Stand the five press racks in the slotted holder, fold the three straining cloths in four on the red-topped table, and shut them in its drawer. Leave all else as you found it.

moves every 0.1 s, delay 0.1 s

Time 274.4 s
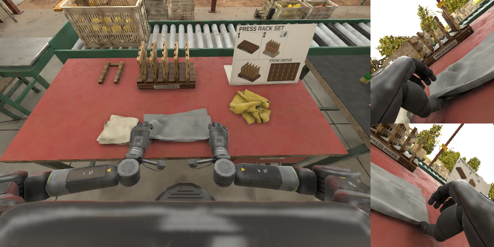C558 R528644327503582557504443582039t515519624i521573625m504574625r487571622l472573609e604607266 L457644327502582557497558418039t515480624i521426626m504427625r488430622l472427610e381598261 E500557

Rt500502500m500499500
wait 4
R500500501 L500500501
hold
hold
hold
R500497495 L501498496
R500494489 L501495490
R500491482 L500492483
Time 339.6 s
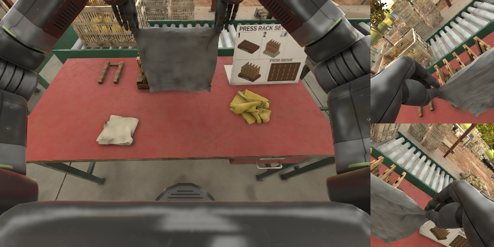C558 R528561389500599514499486599000t516545624i522554627m502547625r488547622l473549609e585547312 L454561388500599514501514401000t516458624i522446626m504452624r487453622l473451609e401550308 E500557

R501502494e505498498 L500502494
R501507489499500500500e507502497 L501506489e493501496
R501512483e508507497 L501511483499500500500
R501514479498500500500e509510496 L502513479498500500500
R502516477e512510494 L501517476
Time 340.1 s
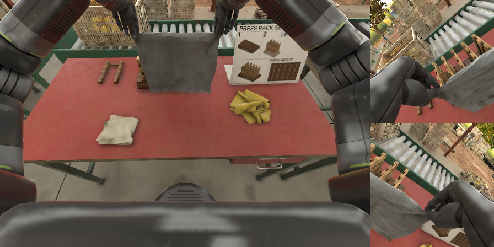C558 R528564385500599513499487599000t516545624i522554627m502547625r488547622l473549609e588548310 L454564383500599513501513401000t516458624i522446626m504452624r487453622l473451609e399550306 E500557

R502517477498500500500 L502517476498500500500
R501517477498500500500 L501517477498500500500
R501517477498500500500 L502517477498500500500
R502517477498500500500 L501516476498500500500
R502517476498500500500 L502516476498500500500
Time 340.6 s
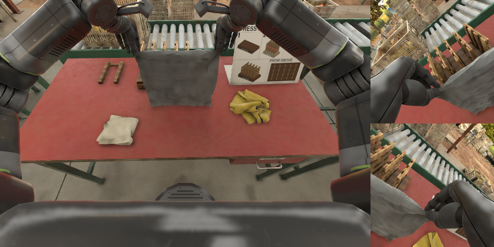C558 R529574373500599510499490599000t516545624i522554627m502547625r488547622l473549609e594554307 L455574372500599510502510401000t516458624i522446626m504452624r487453622l473451609e393555302 E500557

R502516476498500500500 L501516476498500500500
R502516477 L502516477
R502516477498500500500 L501517477498500500500
R501517477 L502517477
R501517477498500500500 L501517477498500500500
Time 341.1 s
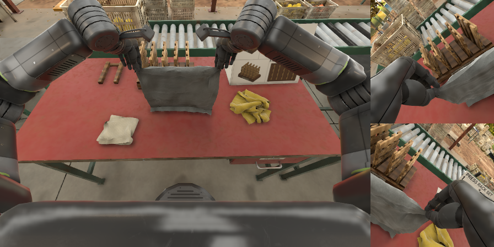C558 R529583362500600507499493600000t516545624i522554627m502547625r488547622l473549609e599559304 L455583360500600507502507400000t516458624i522446626m504452624r487453622l473451609e389560298 E500557

R501518476e508506493 L501517477498500500500
R501517477498500500500 L501517477498500500500
R502517477498500500500 L501517477498500500500
R502517477498500500500 L502517477498500500500
R502517477498500500500 L502517477498500500500
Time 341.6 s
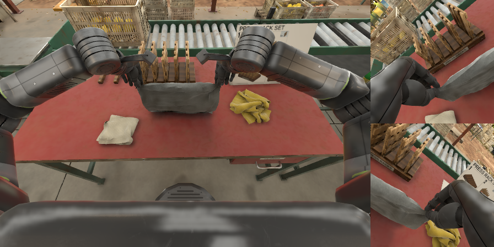C558 R530592350500600505499495600000t516545624i522554627m502547625r488547622l473549609e604563300 L456592349500600504502504400000t516458624i522446626m504452624r487453622l473451609e385564293 E500557

R501518478497500500500 L501517477498500500500
R501518478 L501518477497500500500e494504492
R501517478498500500500 L501518478
R502517477 L501517478
R501517477 L501517477499501500500
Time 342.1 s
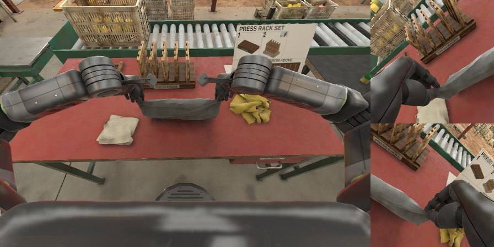C558 R530601339499600501499499600000t516545624i522554627m502547625r488547622l473549609e607568296 L456601338500600501502501400000t516458624i522446626m504452624r487453622l473451609e382568289 E500557

R501518477 L501517477
R501517477 L501517477
R502517478499500499500 L502517478
R501514482e504506495 L501514482
R501511486e504504496 L501510486
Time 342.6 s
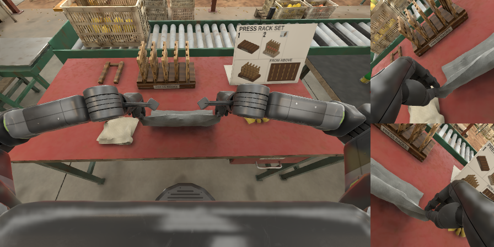C558 R531611328500600500499500600000t516545624i522554627m502547625r488547622l473549609e609573292 L457610327500600500501500400000t516458624i522446626m504452624r487453622l473451609e380572285 E500557

Re502502498 L500505492
R501501497500500500500
hold
hold
hold
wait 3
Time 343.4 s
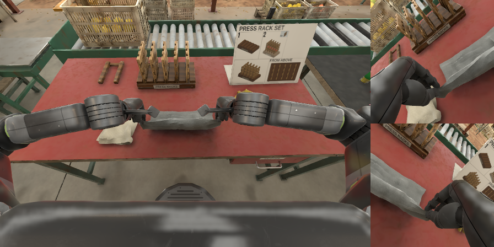C558 R531613326500600500499500600000t516545624i522554627m502547625r488547622l473549609e610574291 L457612324500600500501500400000t516458624i522446626m504452624r487453622l473451609e380574283 E500557

R500504500 L501504500
R500509500 L501509500
R501515501 L501515501
R501518503 L501518502
R501519504 L502519503500499501500
R501518505500499500500 L502518504e502506501
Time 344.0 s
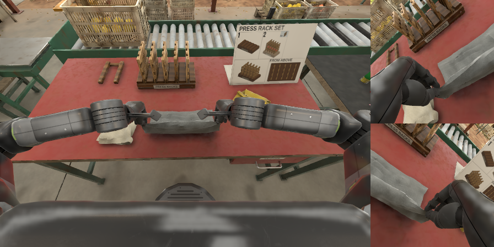C558 R531618327500600500499500600000t516545624i522555627m502547625r488547622l473549609e610577289 L457618325500600500501500400000t516458624i522446626m504452624r487453622l473451609e380576282 E500557

R502516507 L502517507
R502516509 L502515510
R501515511 L502514512
R501514514 L501514514
R501514516500499500500e499500501 L501514516500499499500
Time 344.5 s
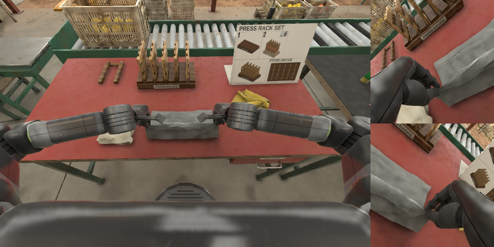C558 R532627331500600500498500600000t516545624i522555627m502547625r488547622l473549609e610580287 L458627329499600500502500400000t516458624i522446626m504452624r487453622l473451609e382580283 E500557

R501514516 L501513518
R501513516 L501513518501499500500
R501513515 L500513517
R500512515501499500500 L500512516
R499512515 L499512516500499500500
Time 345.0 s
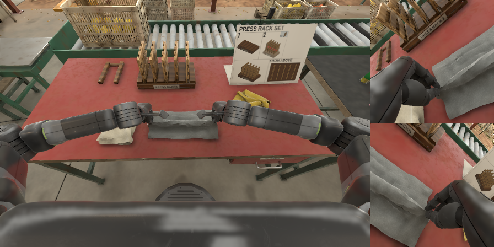C558 R532635339500600499497501600000t516545624i522555627m502547625r488547622l473549609e608581288 L458635338499600500503500400000t516458624i522446626m504452624r487453622l473451609e385583285 E500557

R499512515 L499512515
R499512515500499501500 L499512515
R499511515 L499511516
R500511516 L499512516501499500500
R500510517 L499511516e506502506
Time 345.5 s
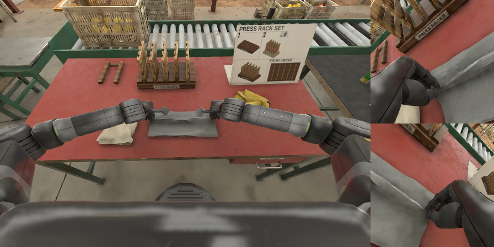C558 R532642347500600500495500600000t516545624i522554627m502547625r488547622l473549609e605584290 L458642346499600500504500400000t516458624i522446626m504452624r487453622l473451609e388585286 E500557

R499510516e492501507 L499510516
R499507513 L499507514
R499505509 L500505510
R500503504
L500500500
